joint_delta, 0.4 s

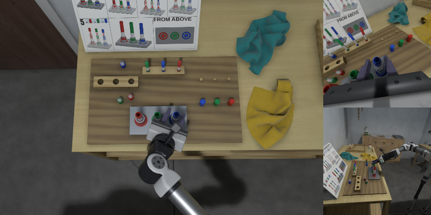R joints 87 91 -92 129 -143 68 76, 754 -214 105, 75 -31 -58, -38 -92 0, 38. Torso joints 543. Base. Camera 573 -183 1001, 23 1 -97, -3 -100 -2

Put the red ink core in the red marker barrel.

R469530528448550485475500 B500500500
